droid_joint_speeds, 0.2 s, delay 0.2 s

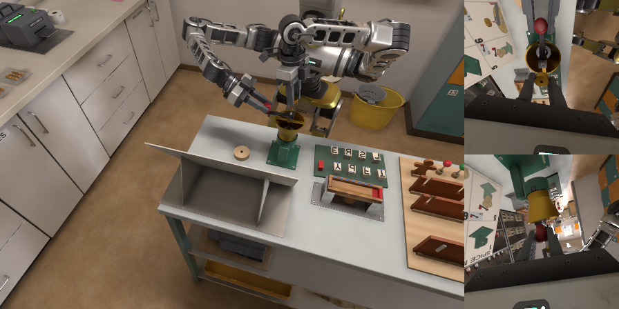R joints 114 47 -106 101 -16 47 -66, 432 -24 1089, -6 92 -39, -100 -6 2, 23. L joints 138 10 -109 73 130 -106 139, 421 59 1148, 3 19 -98, -99 13 0, 27. Torso joints 333. Base. Camera 1098 236 1713, -54 -32 -78, -49 87 -2

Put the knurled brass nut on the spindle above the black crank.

[0.03, -0.17, 0.02, -0.22, -0.03, 0.24, -0.01, 1.00, 0.00, 0.01, 0.00, 0.00, 0.00, 0.00, 0.00, 1.00, 0.000, 0.000, 0.000, 0.00]
